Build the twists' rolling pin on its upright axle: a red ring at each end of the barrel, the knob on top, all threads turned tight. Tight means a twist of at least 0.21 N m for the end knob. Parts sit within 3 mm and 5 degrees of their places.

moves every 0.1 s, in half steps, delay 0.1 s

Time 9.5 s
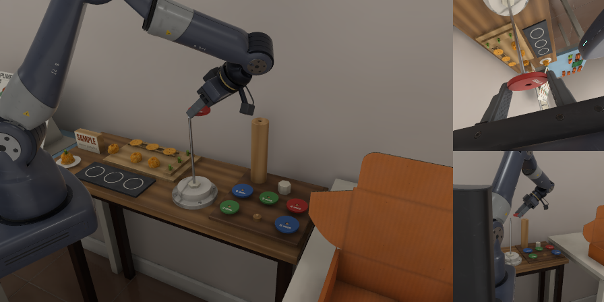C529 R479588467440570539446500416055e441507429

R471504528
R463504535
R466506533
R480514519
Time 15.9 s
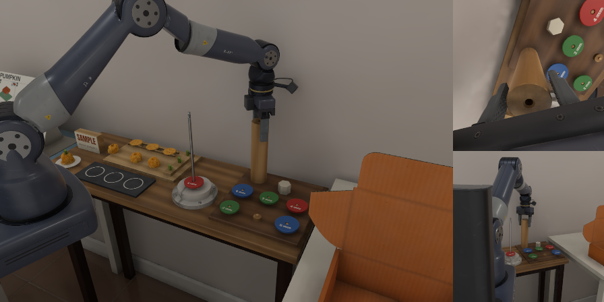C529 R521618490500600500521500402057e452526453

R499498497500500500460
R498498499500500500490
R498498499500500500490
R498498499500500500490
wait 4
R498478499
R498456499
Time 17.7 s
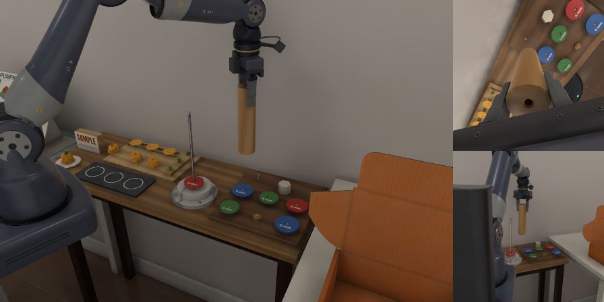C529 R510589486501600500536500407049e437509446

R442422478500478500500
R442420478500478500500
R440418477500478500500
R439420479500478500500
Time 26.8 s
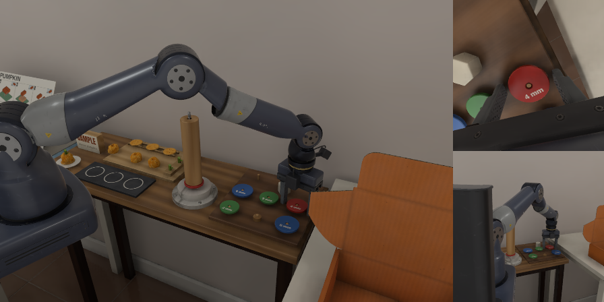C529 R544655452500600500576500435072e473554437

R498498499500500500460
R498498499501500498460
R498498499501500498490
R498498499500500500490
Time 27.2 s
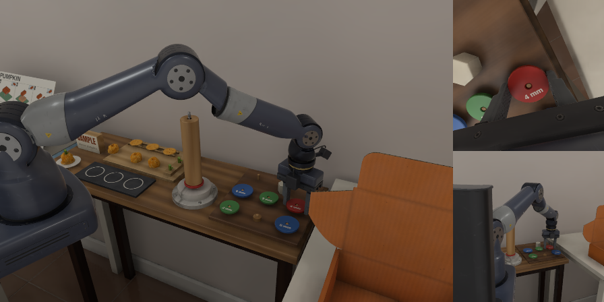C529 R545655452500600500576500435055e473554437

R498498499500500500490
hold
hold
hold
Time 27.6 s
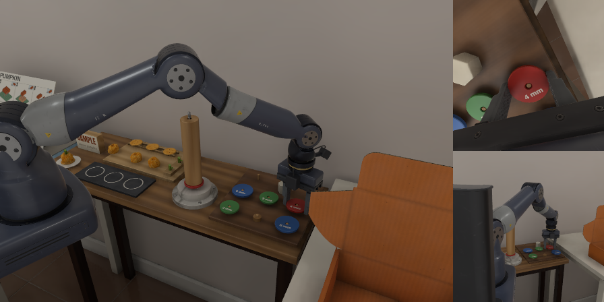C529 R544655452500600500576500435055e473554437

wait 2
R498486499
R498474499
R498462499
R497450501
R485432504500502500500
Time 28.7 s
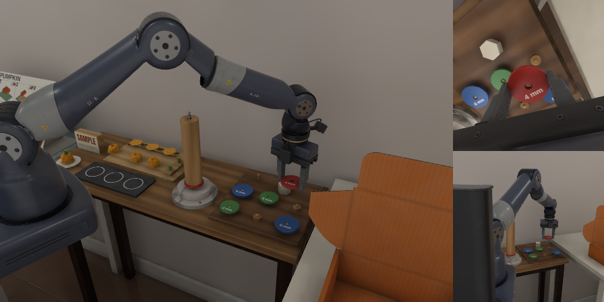C529 R536633454501600500574499433055e462531437

R421432521499504502500
R420434523499504502500
R420436523500504500500
R418434522500504500500
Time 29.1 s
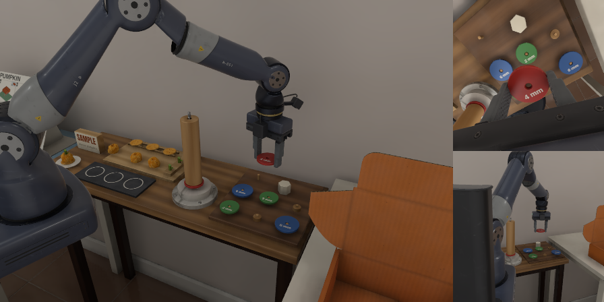C529 R522620459501600500572499431055e452518438

R419434520
R421436521501504503500
R420434523
R421436521499504502500
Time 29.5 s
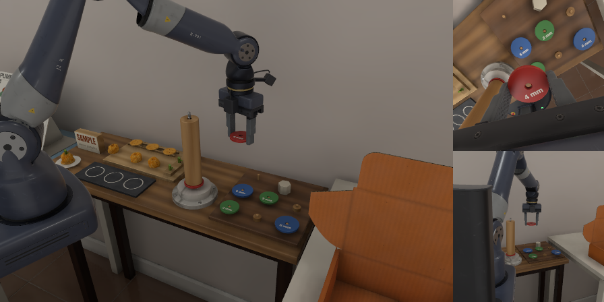C529 R502604465501600500570499429055e431502437

R420436523500504500500
R425438521500504500500
R433446519
R451474514501502503500
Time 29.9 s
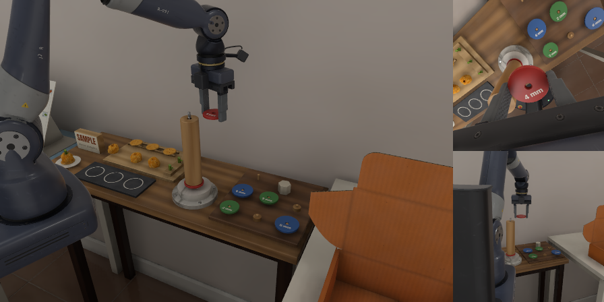C529 R487592469501600500568499427055e419496435

R472502507501502503500
R490508502
R497504501
hold
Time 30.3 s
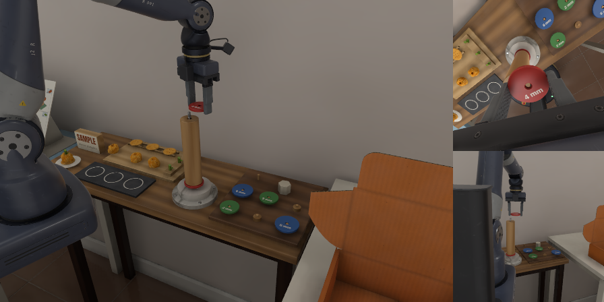C529 R480590472500600500567500426055e414494434

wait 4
R501500498
hold
hold
hold
R480502504
R463504508
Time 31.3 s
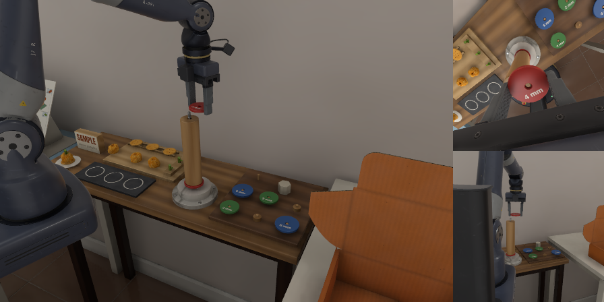C529 R480590472500600500567500426055e414494434

R462508510
R472514507
R486520502
R494522499
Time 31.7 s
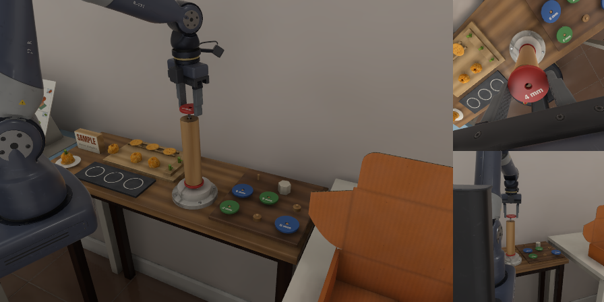C529 R473592474500600500567500426055e411493434

R498522499
R500520500
R500512500
R501506498500502500517
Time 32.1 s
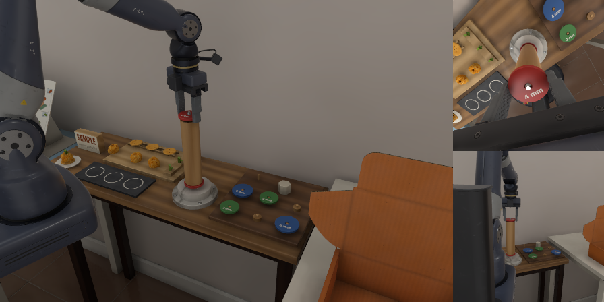C529 R473598474500600500567500426055e413494435

hold
hold
R498498499
hold
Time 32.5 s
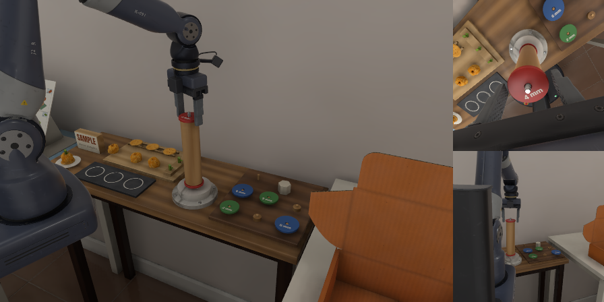C529 R473598474500600500567500426072e413494435

hold
hold
R501474498500500500484
R505450498
R528448498
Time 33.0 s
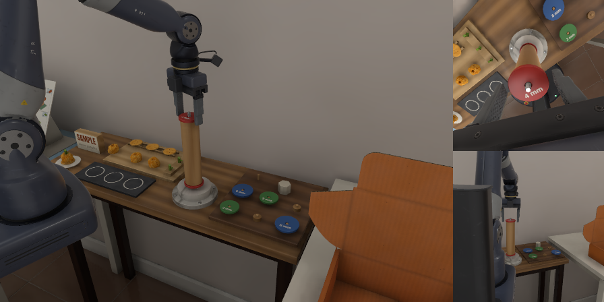C529 R473594474500600500567500426067e411493434

R555464498
R580500499500500500500
R596534500
R598550499
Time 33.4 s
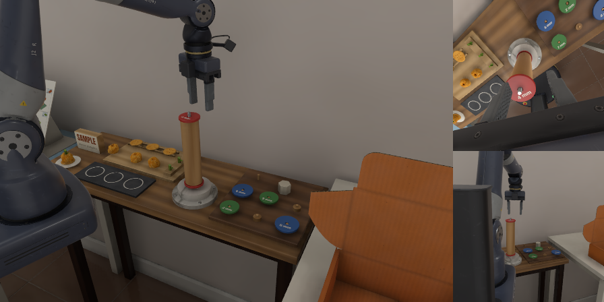C529 R484589474500600500567500426056e417495435

R597552498
R597554498
R597554496
R597556498
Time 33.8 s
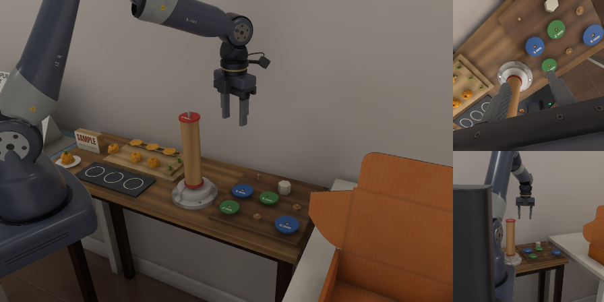C529 R505601473500600500567500426056e436506441

R592560498
R588568498
R579576498
R564586500
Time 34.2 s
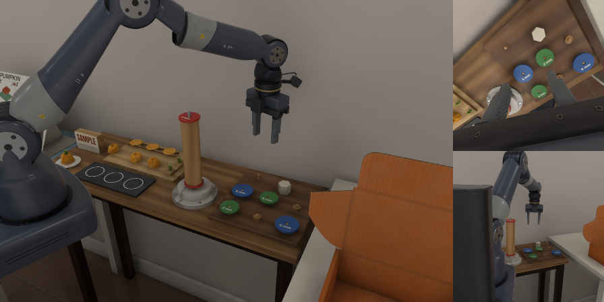C529 R528616473499600500567500426056e457527445

R552596499
R536600500
R521594499
R509576500
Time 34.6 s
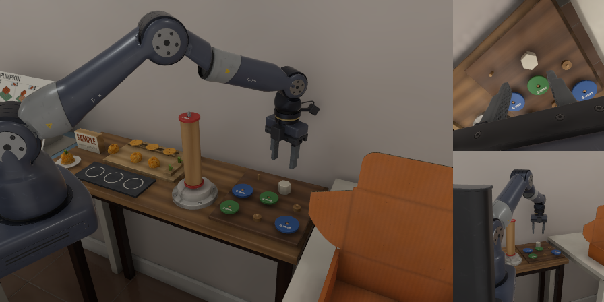C529 R538637473500600500567500426056e466544447

R503548499
R498524499
hold
hold
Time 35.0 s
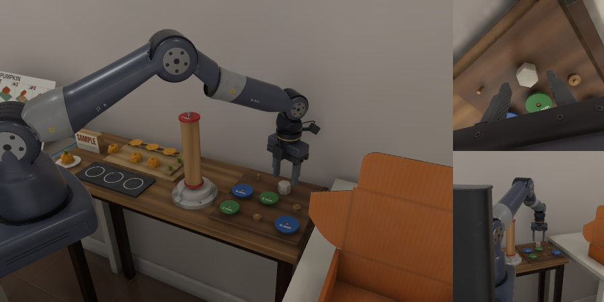C529 R539646472500600500567500426056e468548447

hold
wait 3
R497498501
hold
R498498499
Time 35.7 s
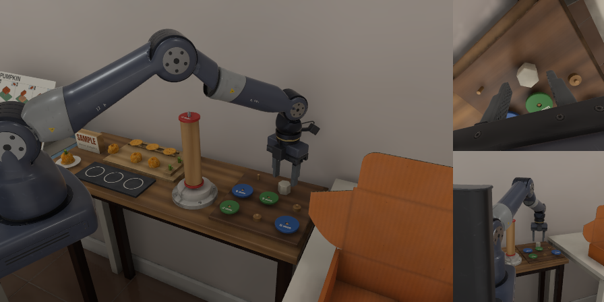C529 R539646473500600500567500426056e468548448

hold
R498500499500498500490
R500512500
R500524500
R500528500
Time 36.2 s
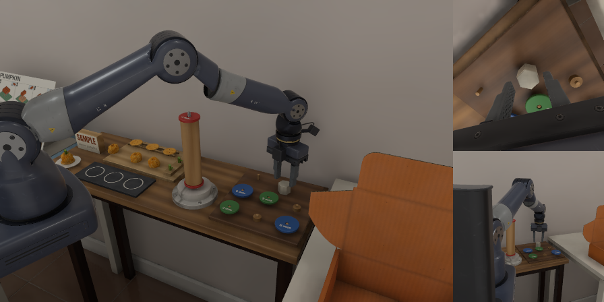C529 R539648473500600500568500426046e468549448

R500526500
R498524499
R498518499
R498510499
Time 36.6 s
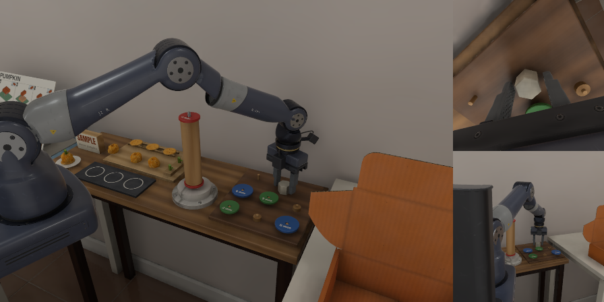C529 R539655473500600500568500426046e469554448

hold
hold
R498498499501500498460
R498498499501500498460
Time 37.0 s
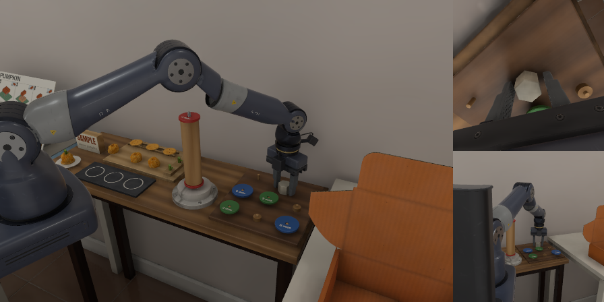C529 R539655473500600500568500426046e470554448

R498498499500500500460
R498498499500500500463
hold
hold
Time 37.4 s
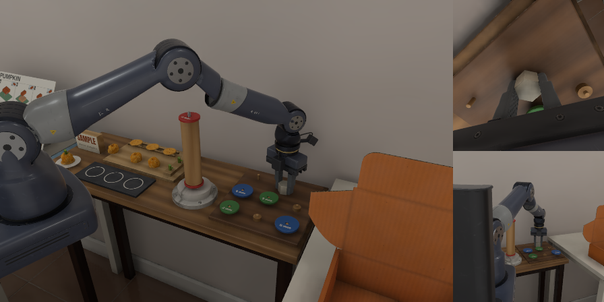C529 R539655473501600500568500426031e469554448

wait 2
R500476500500494500500
R500450500500488500500
R498430499500476500500
R496422498500468500500
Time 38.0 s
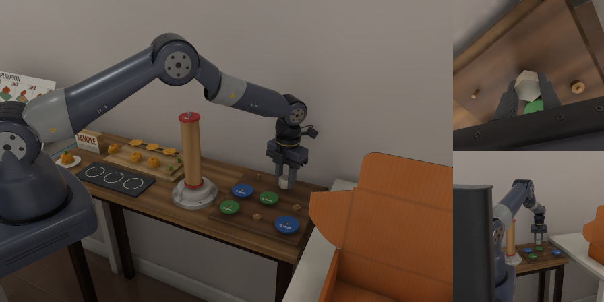C529 R539648473501600500572499431031e468550448

R494418499500464500500
R489420499499464502500
R480424499499462502500
R470432499500462500500
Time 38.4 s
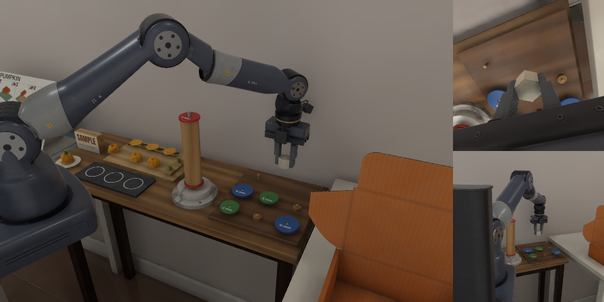C529 R537629473500600500590500457031e463537446

R460438500500464500500
R453442501500464500500
R446444501500464500500
R443444499500464500500
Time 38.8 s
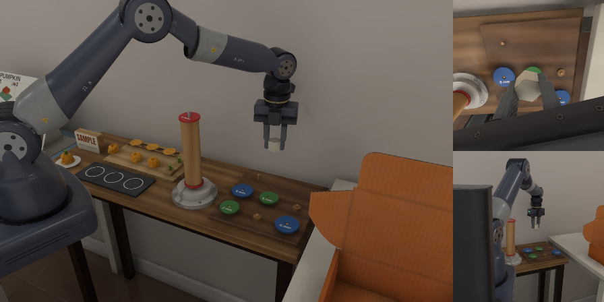C529 R528618473501600500598499480031e457527445

R438448499499462502500
R436452500499462502500
R432452498500464500500
R430452497500464500500
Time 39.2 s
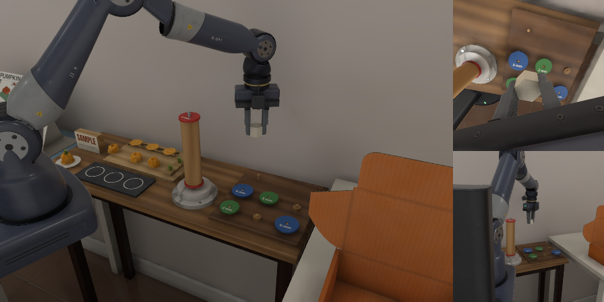C529 R515607474501600500600499508031e446514443

R429452499500464500500
R428454501499464502500
R429454499499464502500
R431456500500462500500
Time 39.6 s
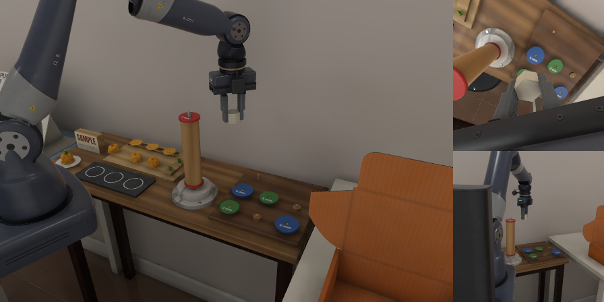C529 R498596474501600500592499539031e429501439

R429454499500462500500
R429454499499464502500
R429456499499464502500
R434462499500462500500
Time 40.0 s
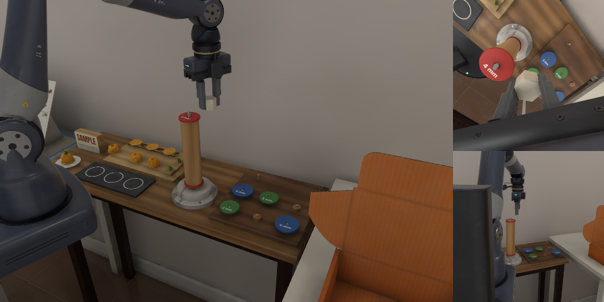C529 R485587474501600500580499560031e418496436

R443480499502464501500
R456500499501466503500
R474520498499470502500
R489530499500478500500
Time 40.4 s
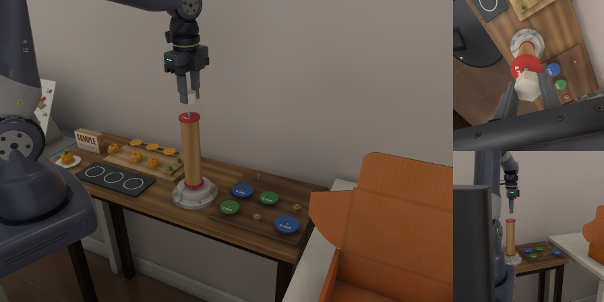C529 R473585474501600500561499579031e408492432

R498522499500488500500
hold
hold
hold
R499504497
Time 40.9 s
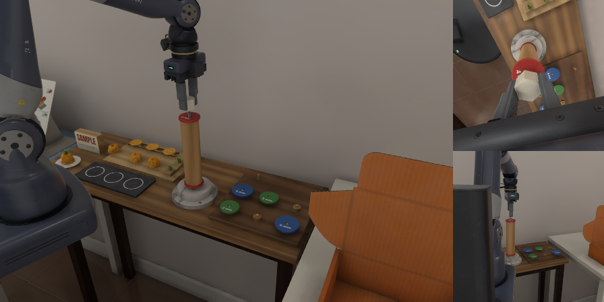C529 R473589474500600500554500584031e409492433

R499510497
R501512498
R501510498
R501510498
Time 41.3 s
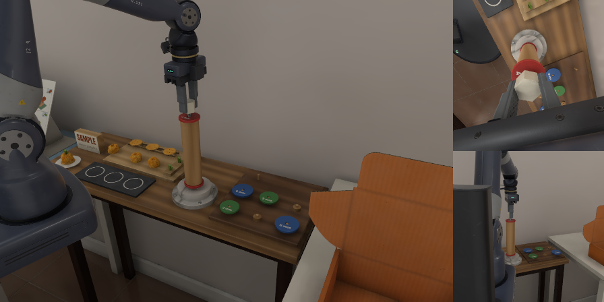C529 R473591474500600500554500584031e410493433

R498512499
hold
hold
hold
hold
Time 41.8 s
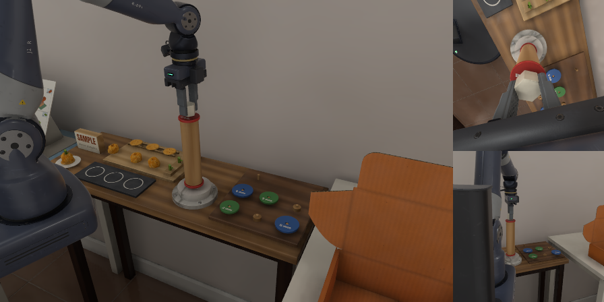C529 R473593474501600500554500584031e410493434

R501500498500544500500
R501500498500590500500
R499500497500608500500
R499500497500608500500
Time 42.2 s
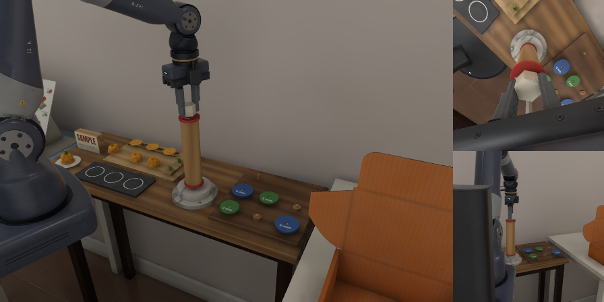C529 R473593474501600500589499545031e410493433

R498500499500608500500
R498500499500608500500
R498500499500608500500
R498500499500610500500
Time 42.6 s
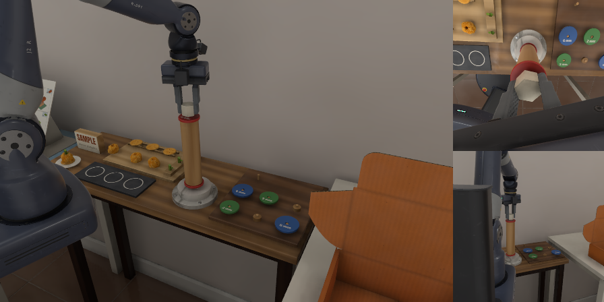C529 R472593474501600500594499466031e410493433

R498500499499610502500
R499500497501608503500
R499500497502606501500
R498500499500608500500
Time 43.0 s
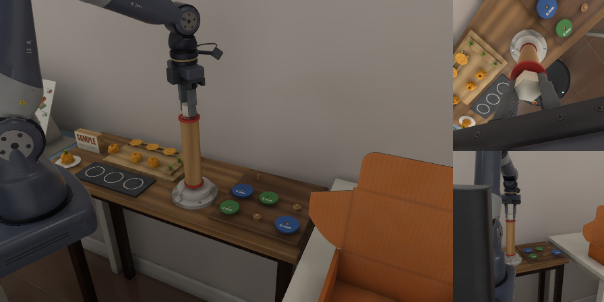C529 R472593474501600501539500408031e410493433

R499500502499608502500
R500500500501608503500
R498500499502608501500
R498500499502608501500
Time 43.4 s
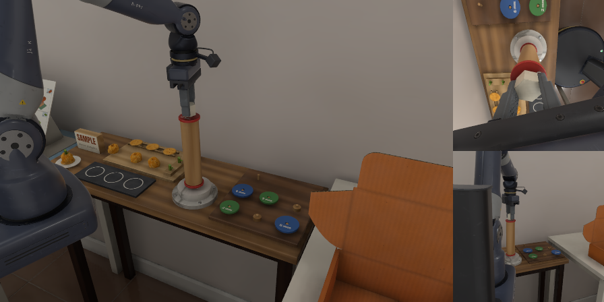C529 R473593474501600500469500405031e410493434

R500500500502608501500
R500500500502608501500
R500500500502608501500
R500500500502608501500
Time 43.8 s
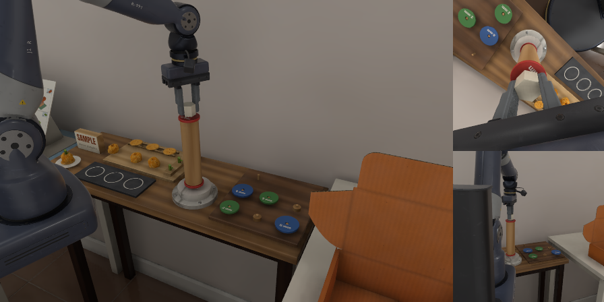C529 R472593474501600500405501467031e410493434

R500500500502608501500
R500500500502608501500
R500500500502608501500
R500500500500602500500
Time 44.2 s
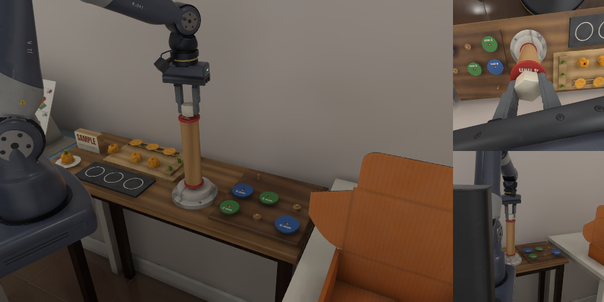C529 R473593474501600500407501538031e410493434

R498500499501560498500
R499500497501522498500
hold
hold
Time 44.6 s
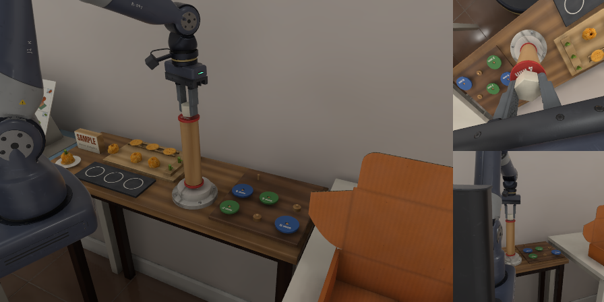C529 R473593474501600500428501569031e410493434

R500500500500500500513
hold
hold
hold
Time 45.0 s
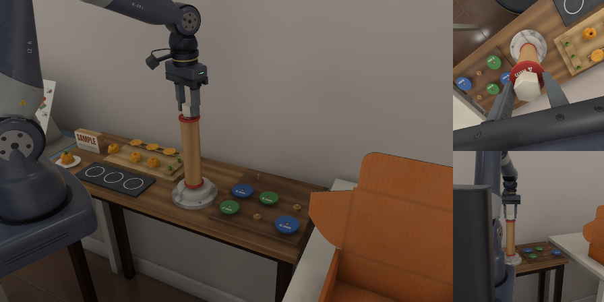C529 R473593474501600500428501569044e410493434

R501500498500492500500
R501500498500456500500
R499500497500416500500
R498498499500396500500
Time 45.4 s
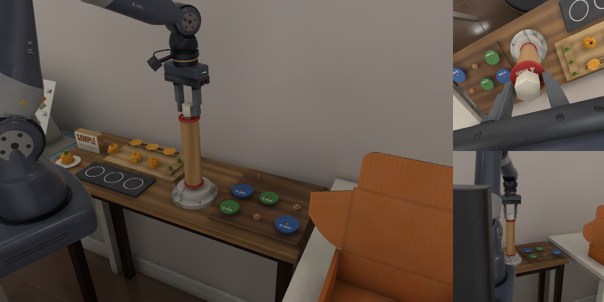C529 R473593474501600500409501542044e410493434

R500498500500396500500
R500500500500394500500
R499500497500394500500
R499498497500392500500
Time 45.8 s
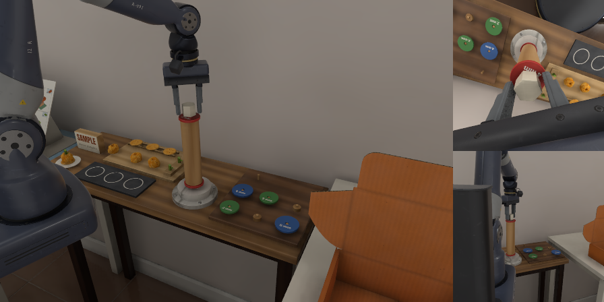C529 R473593474501600500404501473044e410493434

R499498497500394500500
R500500500500394500500
R500500500500394500500
R500500500500394500500
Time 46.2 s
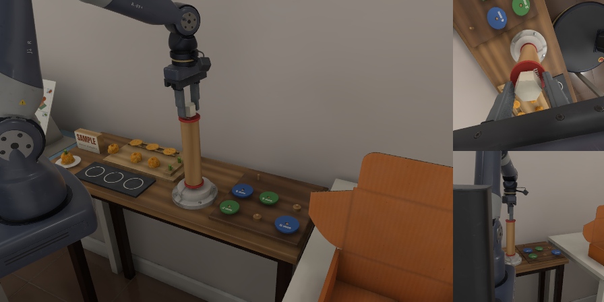C529 R473593474501600500452501412044e410493434

R499498497500394500500
R499498497500394500500
R499500497500394500500
R498500499500394500500
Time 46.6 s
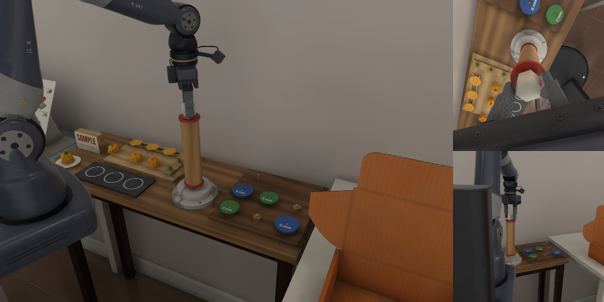C529 R473593474501600501540500408044e410493433

R500498500500394500500
R500498500500392500500
R499500497498394499500
R499500497498394499500
